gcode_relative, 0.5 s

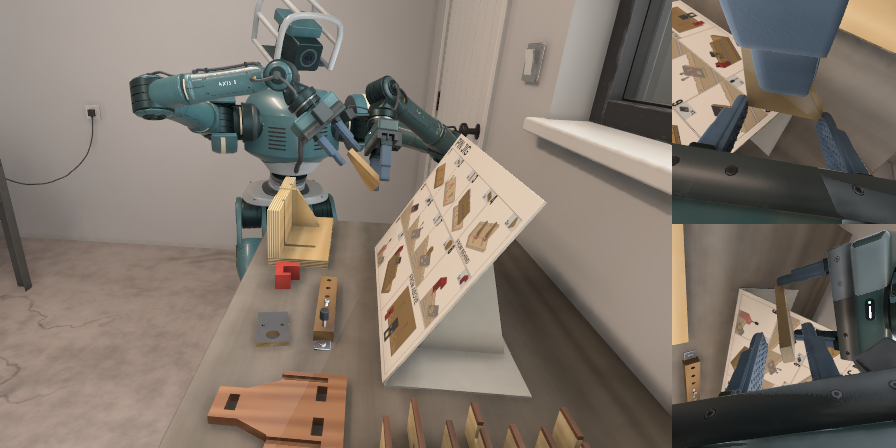R 501 33 1045, 31 63 -71, -29 77 56, 36. L 527 101 989, 53 -16 -84, -84 6 -54, 69. Base. Camera 1361 -238 1240, -89 26 -37, 27 96 5

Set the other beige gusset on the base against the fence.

T1 G91 G1 X7.6 Y14.4 Z-17.2
T2 G91 G1 X0.0 Y0.0 Z0.0 A0.0 B0.0 C0.0 S59.4
